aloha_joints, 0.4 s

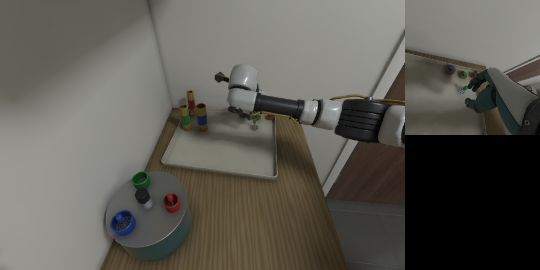R joints 30 63 58 20 -109 106, 288 -762 846, 0 0 -100, -79 -62 0, 22, tips 15 28 125, 24 65 126, 7 66 126, -10 40 66, -21 39 59. Torso joints 240. Base. Camera 552 -167 1325, -8 -74 -67, -98 18 -9
[0.529, 1.091, 1.013, 0.344, -1.899, 1.847, 0.23, 0.015, 0.028, 0.125, 0.024, 0.065, 0.126, 0.007, 0.066, 0.126, -0.010, 0.040, 0.066, -0.021, 0.039, 0.059, 0.240, 0.000, 0.000, 0.000]

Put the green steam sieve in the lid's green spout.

[0.646, 1.050, 0.780, 0.233, -1.820, 1.856, 0.23, 0.015, 0.028, 0.125, 0.024, 0.065, 0.126, 0.007, 0.066, 0.126, -0.010, 0.040, 0.066, -0.021, 0.039, 0.060, 0.240, 0.000, 0.000, 0.000]
